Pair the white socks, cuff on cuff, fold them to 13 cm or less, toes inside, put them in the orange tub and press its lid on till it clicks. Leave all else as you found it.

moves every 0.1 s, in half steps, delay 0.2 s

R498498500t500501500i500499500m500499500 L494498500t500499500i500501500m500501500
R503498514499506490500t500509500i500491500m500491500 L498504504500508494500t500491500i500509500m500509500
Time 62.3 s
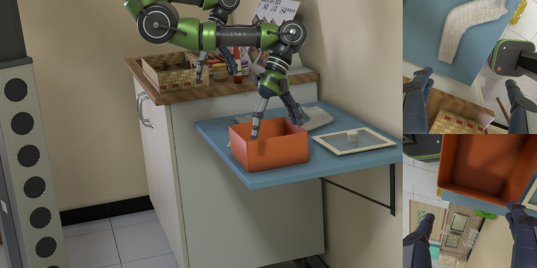C517 R542618643500600500582500557126t500425646i512574647m488574647e471544659 L506603759500600500418500443126t500575645i512426647m488426647e440516760

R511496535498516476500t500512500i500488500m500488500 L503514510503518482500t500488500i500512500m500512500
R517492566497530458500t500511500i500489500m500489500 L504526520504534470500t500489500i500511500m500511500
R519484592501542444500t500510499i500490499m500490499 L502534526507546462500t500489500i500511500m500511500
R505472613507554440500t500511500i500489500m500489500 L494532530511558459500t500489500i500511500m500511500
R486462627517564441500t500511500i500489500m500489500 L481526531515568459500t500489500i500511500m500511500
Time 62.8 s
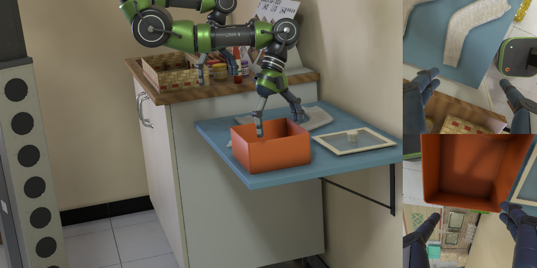C517 R545617650516599498587487548106t500437646i512561647m488561647e467546660 L508606761511599501412510454108t500563646i512438647m488438647e436521760

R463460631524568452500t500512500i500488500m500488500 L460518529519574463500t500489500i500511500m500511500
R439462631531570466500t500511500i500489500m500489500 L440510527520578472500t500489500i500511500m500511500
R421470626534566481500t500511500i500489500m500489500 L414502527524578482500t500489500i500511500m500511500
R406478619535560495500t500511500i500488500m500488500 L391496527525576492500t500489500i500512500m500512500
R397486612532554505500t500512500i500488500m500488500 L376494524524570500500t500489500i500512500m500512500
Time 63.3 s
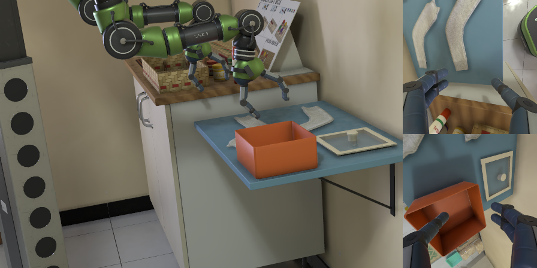C517 R540610677548588493588452500073t500454646i512545647m488545647e445553664 L502611768537593499407537506075t500546646i512455647m488455647e414540758

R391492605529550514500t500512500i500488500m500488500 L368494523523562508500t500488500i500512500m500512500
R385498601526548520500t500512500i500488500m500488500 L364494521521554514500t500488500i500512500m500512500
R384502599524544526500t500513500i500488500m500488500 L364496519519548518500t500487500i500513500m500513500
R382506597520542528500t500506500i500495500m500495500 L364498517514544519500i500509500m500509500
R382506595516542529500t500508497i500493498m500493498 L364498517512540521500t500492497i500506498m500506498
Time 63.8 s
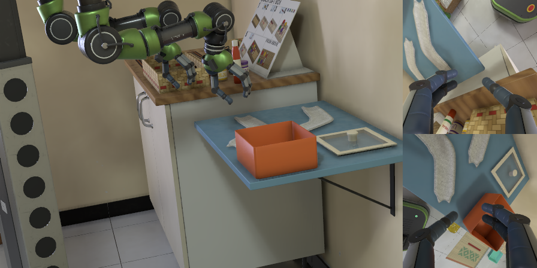C517 R517608701540591494581461456039t500471646i512528647m488528647e431555663 L475609773533594496421530554041t500529646i512472647m488472647e387552755

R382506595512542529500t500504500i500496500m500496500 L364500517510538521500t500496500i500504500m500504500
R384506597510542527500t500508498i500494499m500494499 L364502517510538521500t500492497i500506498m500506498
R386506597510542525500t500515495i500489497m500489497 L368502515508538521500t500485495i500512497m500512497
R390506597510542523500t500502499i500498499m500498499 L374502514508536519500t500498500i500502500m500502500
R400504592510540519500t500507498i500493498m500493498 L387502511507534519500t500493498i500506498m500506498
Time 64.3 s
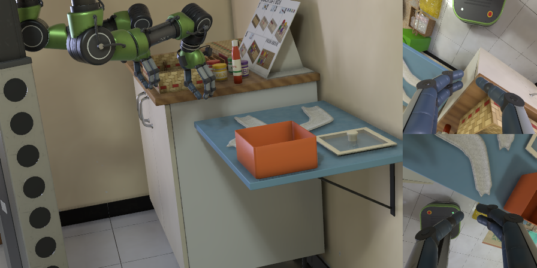C517 R492609721519598493569482430019t500482644i512519646m488519646e425555660 L445610776518598497439513578018t500517644i512482646m488482646e363555752

R413502587511538515500t500492504i500504502m500504502 L399502510507532517500t500508504i500495502m500495502
R424500576511532513500 L413500509505528514500
R434500565509526511500 L423500506505524512500
R446500552509520511500 L437500505503520508500
R457498541507516509500t500499500 L450498504503518506500
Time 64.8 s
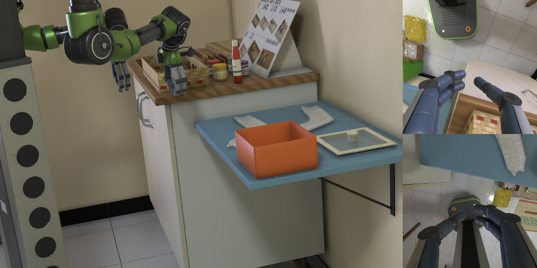C517 R472610740505600496548494412017t500483645i512517646m488517646e425555658 L422610779504600498458503591017t500517645i512483646m488483646e344552748

R470498528505512506500 L464498503502512504500
hold
hold
hold
hold
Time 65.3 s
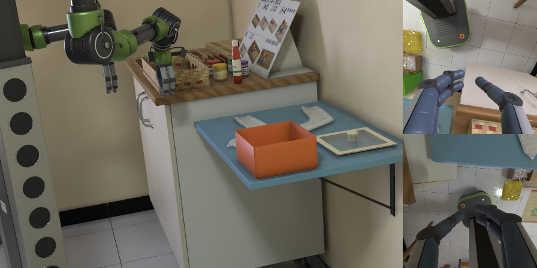C517 R464610747500600499539499408019t500481646i512518646m488518646e425555658 L414610780500600499467501595019t500519646i512482646m488482646e335550746

B501499499
B508494491
B519484479
B530474466
B537467458
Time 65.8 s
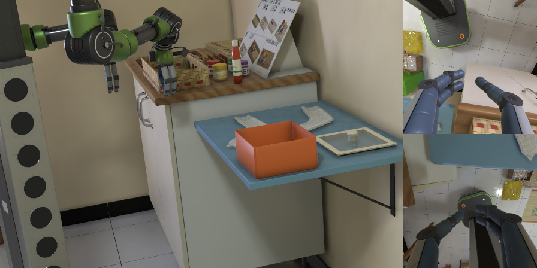C517 R467609745500600499537499407019t500481646i512518646m488518646e427555657 L417610779501600499469501595019t500519646i512482646m488482646e337550746

B540465455
L506500497502500502500 B538467458
B530474466
B518484479
L482496503 B508494491
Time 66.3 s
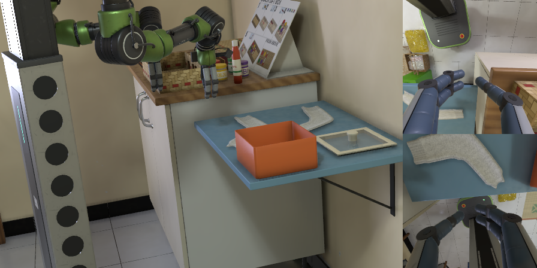C517 R502611727499600500523500403019t500481646i512518646m488518646e445555647 L458610768499600500484500599019t500519646i512482646m488482646e370550749

B508498492
B517497484
R506502502500500500500 B530494474
B541492466
B549489459
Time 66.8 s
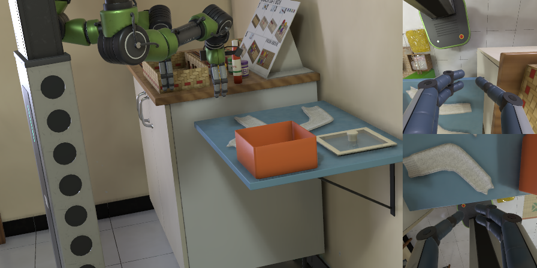C517 R508609722501600499517499401019t500481646i512518646m488518646e452554644 L467609765501600500490500599019t500519646i512482646m488482646e383550750

B554487455
B555487454
B552488455
B547489458
B540491464
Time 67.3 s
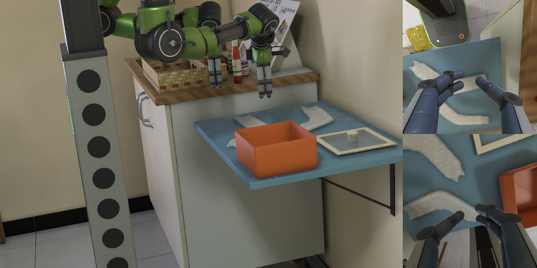C517 R544610710499600500501500400019t500481646i512518646m488518646e471555642 L510610759499600500506500600019t500519646i512482646m488482646e420550758

B532493473
B521496482
B509498492
hold
hold
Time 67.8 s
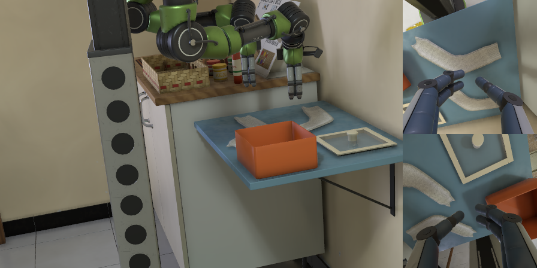C517 R563610699499600500490500400019t500481646i512518646m488518646e485554639 L534610751499600500516500599019t500519646i512482646m488482646e447550760

hold
hold
hold
hold
hold
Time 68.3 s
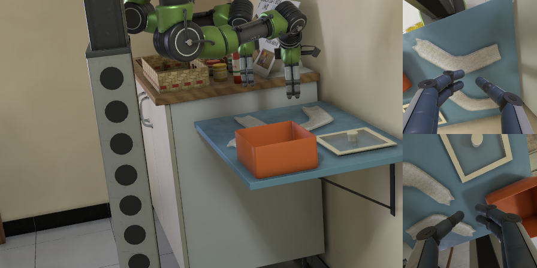C517 R561610699500600500490500400019t500481646i512518646m488518646e485554639 L533610752500600500516500599019t500519646i512482646m488482646e448550760

hold
hold
hold
hold
hold
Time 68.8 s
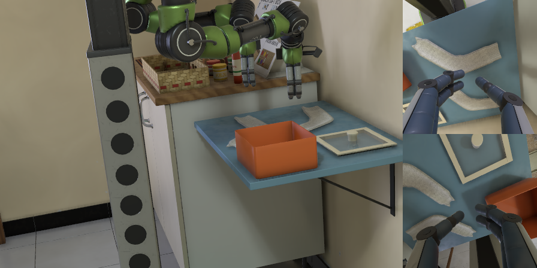C517 R562610699500600500490500400019t500481646i512518646m488518646e485555639 L533610752500600500516500599019t500519646i512482646m488482646e448550760

R501510510500502500500 L521508512500498500500
R500520522500506500500 L544516526500494500500
R499530536500510500500 L573528540500492500500
R500538546500512500500 L592534552500490500500
R503548556500514500500 L608540559500488500500
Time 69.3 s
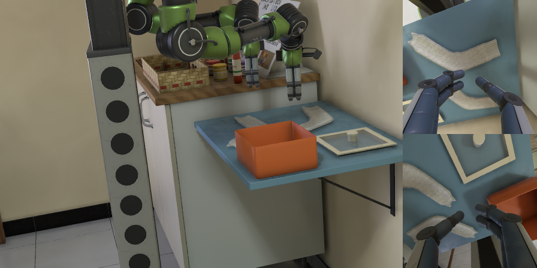C517 R562612701500600500488500401019t500481646i512518646m488518646e486555639 L538612754500600500514500599019t500519646i512482646m488482646e450551758

R503554562500516498500 L615542564500486498500
R503556564502518498500 L617544566502486498500
R501558562502518498500 L617544568502486498500
R502556554502514498500 L613544565502486498500
R498556546502512500500 L609542563500488498500
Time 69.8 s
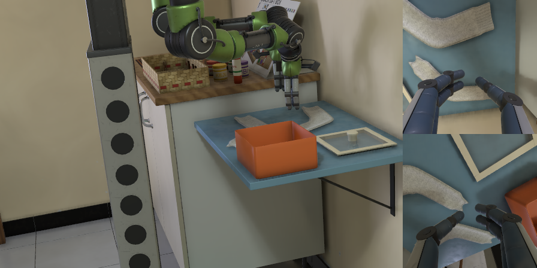C517 R563623714500600499477499403019t500481646i512518646m488518646e491555643 L561621767499600499505501600019t500519646i512482646m488482646e472555751

R499554534502510500500 L600546554500488498500
R500552526 L586550547502490498500
R499548516500504498500 L563556535502492500500
R499542510 L542558524
R498536504500502498500 L523554512
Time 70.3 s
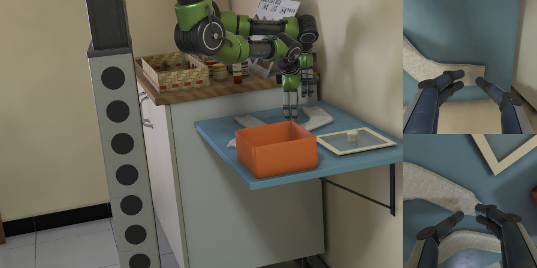C517 R563635723499600500469500405019t500481646i512518646m488518646e497554649 L584632780500600500496500600019t500519646i512482646m488482646e500552753

R498528500 L510546505
R498518500 L502530500500500498500
hold
hold
hold
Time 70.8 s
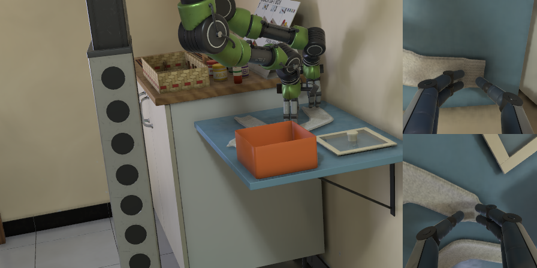C517 R563642724500600500468500405019t500481646i512518646m488518646e500553651 L588642783499600500495500600019t500519646i512482646m488482646e512547755

hold
hold
R498498498
R496498498
L496496498
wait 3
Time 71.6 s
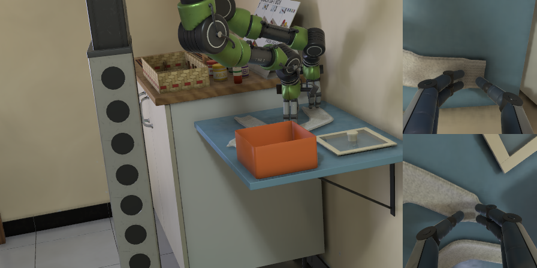C517 R563642723500600500468500405019t500481646i512518646m488518646e499554651 L588642783500600500495500600019t500519646i512482646m488482646e512548755

hold
L498502500
R500504500 L498506502
R500508500500498500500 L498508502
R500510500 L498508502
R500510500500498502500 L498510502
R500510500500498502500 L496510502
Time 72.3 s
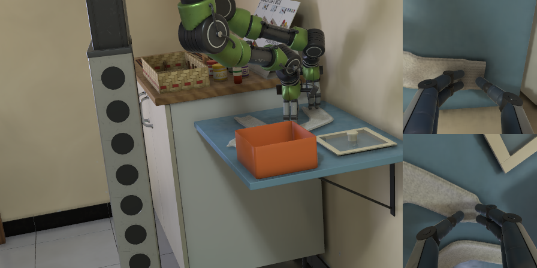C517 R563643723500600500469500405019t500481646i512518646m488518646e500553651 L588643783500600500495500600019t500519646i512482646m488482646e512547755

R502510500 L496510502
R500510500 L498510500
R500512498 L498512500
R498498498 L498498498
Lt500502500
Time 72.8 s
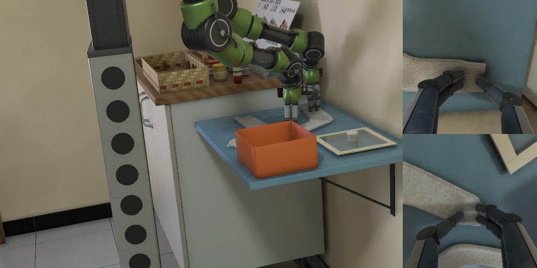C517 R563645724499600500470500405019t500482645i512518646m488518646e502553653 L588645783500600500495500600019t500518645i512482646m488482646e514547756

hold
Rt500499500 L498498500
hold
hold
R498500502500500498500t500504500i500496500m500496500 L496500496t500496500i500504500m500504500
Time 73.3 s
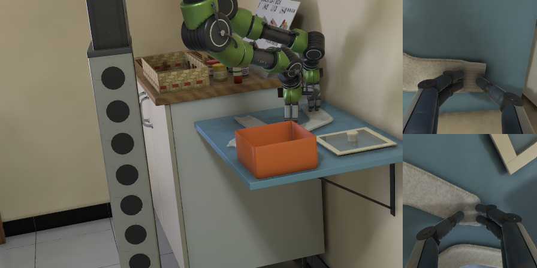C517 R564645724499600500470500405019t500481645i512518646m488518646e501553653 L588645783500600500495500600020t500519645i512482646m488482646e514547756

R500502504 L498502494500500498500
R502502506t500504500i500496500m500495500 L499502492t500496500i500504500m500504500
R502502506500500498500t500504500i500495500m500495500 L499502492t500496500i500504500m500504500
R502502506t500504500m500495500 L499502490t500496500i500504500m500504500
R502500506t500504500i500496500m500495500 L499502490t500496500i500504500m500504500
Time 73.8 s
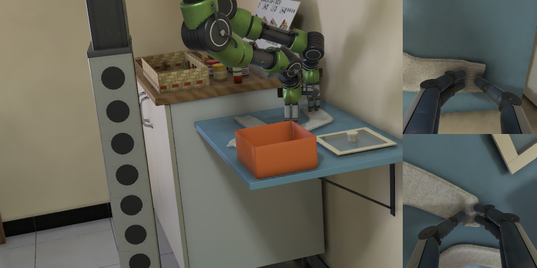C517 R564645724500600500470500405013t500485645i512515646m488514646e502553653 L587645783500600500495500600013t500516645i512485646m488485646e513547755

R500500506t500504500i500495500m500495500 L499502490t500496500i500504500m500504500
R500496504t500504500m500495500 L497496492t500496500i500504500m500504500
R496476500500498500500t500504501i500495500m500495500 L493476493500498500500t500496501i500504501m500504501
R490450495t500504500i500495500m500495500 L485450493t500496500i500504500m500504500
R483418489500496500500t500505500i500495500m500494500 L477418490500496500500t500496500i500505500m500505500
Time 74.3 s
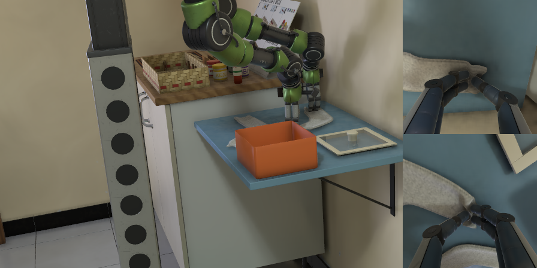C517 R564645726501600500470500405001t500491645i512509646m488508647e502553654 L588645781501600500495500600002t500510645i512491646m488491646e513547755

R477398484498494500500t500506500i500494500 L467396487500494500500t500495500i500506500m500506500
R470390475496492502500t500503499i500498499m500497499 L457388482500492500500t500495500
R460396469494488502500t500513494i500490496m500489495 L444396477500490500500t500494499i500506499m500505499
R449422460492486501500t500522487i500482491m500481490 L422422470500486502500t500488494i500510495m500510495
R438452453490482501500t500528483i500477488m500476487 L401452464500482502500t500479488i500518491m500517491
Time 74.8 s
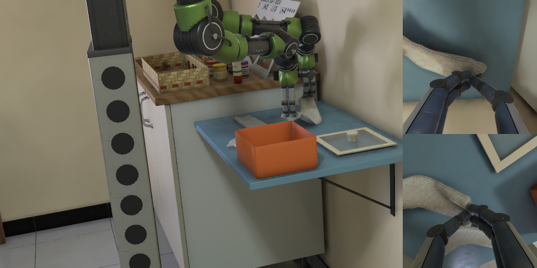C517 R561629724501600499473499404000t500492647i512506648m488506648e496554648 L583629779501600500491500600000t500507647i512495648m488495648e500552753

R432478450490482503500 L387476459500480502500t500472482i500523487m500523487
R430492452492482503500 L381490458500480500500
R419512459492484503500 L380510466500484500500t500476485
R408532468494486503500 L383532480500488502500t500480488i500518490m500518490
R403554486 L390556495500492502500
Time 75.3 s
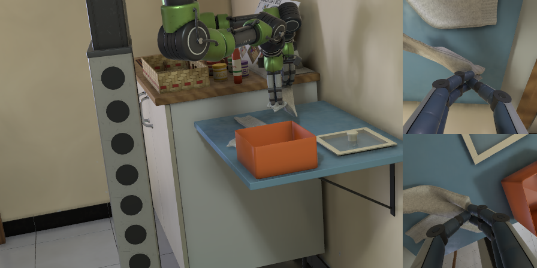C517 R548618714500600493485493401000t500493646i512504647m488504648e486555638 L563618771501600500479500598000t500500643i512500646m488500646e480555751

R404570498498496502500 L399570504t500480487
R409576507 L409576509t500505502i500496501m500496501
R417576509 L417576509
R431570508 L431570508
R445564508 L445564508t500499500i500500499m500501499
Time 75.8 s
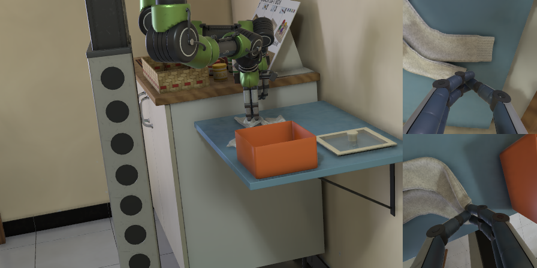C517 R529629711499599490492490401000t500493646i512504647m488504648e481553629 L540629769500600501473500596000t500501644i512500646m488499646e460553750

R461552505 L459552505i500502499m500502499
R474542502 L472542504t500501500i500500499m500501499
R484526501 L484526501t500503501i500499501m500499500
hold
Lt500502500i500499500m500500499
